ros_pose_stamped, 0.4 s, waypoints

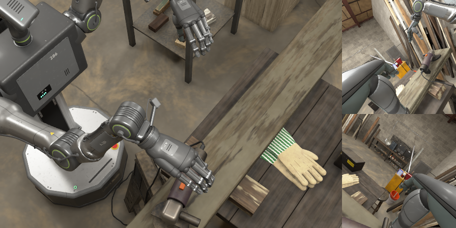R 853 -55 1375, 26 4 -96, 95 17 26, 114, tips 18 -13 147, 25 124 148, 5 125 149, -15 125 145, -33 123 122. L 562 332 1323, 39 -16 -91, -83 35 -43, 114, tips 18 13 147, 25 -124 148, 5 -125 149, -15 -125 145, -33 -123 122. Camera 1096 -414 2484, -31 37 -87, 78 63 -1
right_pose: {position: {x: 0.8527, y: -0.0551, z: 1.3750}, orientation: {x: 0.635, y: 0.761, z: 0.101, w: 0.087}}
right_gripper: {position: 0.1142}
right_thumb: {thumb_x: 0.0177, thumb_y: -0.0127, thumb_z: 0.1470}
right_index: {index_x: 0.0251, index_y: 0.1241, index_z: 0.1484}
right_middle: {middle_x: 0.0047, middle_y: 0.1247, middle_z: 0.1491}
right_ring: {ring_x: -0.0149, ring_y: 0.1251, ring_z: 0.1447}
right_little: {little_x: -0.0334, little_y: 0.1230, little_z: 0.1224}
left_pose: {position: {x: 0.5618, y: 0.3317, z: 1.3228}, orientation: {x: -0.541, y: 0.812, z: -0.181, w: 0.121}}
left_gripper: {position: 0.1142}
left_thumb: {thumb_x: 0.0179, thumb_y: 0.0126, thumb_z: 0.1470}
left_index: {index_x: 0.0251, index_y: -0.1241, index_z: 0.1484}
left_middle: {middle_x: 0.0048, middle_y: -0.1245, middle_z: 0.1491}
left_ring: {ring_x: -0.0149, ring_y: -0.1253, ring_z: 0.1446}
left_little: {little_x: -0.0334, little_y: -0.1230, little_z: 0.1224}

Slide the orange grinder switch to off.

right_pose: {position: {x: 0.8898, y: -0.0566, z: 1.2850}, orientation: {x: 0.592, y: 0.779, z: 0.164, w: 0.125}}
left_pose: {position: {x: 0.5618, y: 0.3313, z: 1.3229}, orientation: {x: -0.541, y: 0.812, z: -0.181, w: 0.121}}
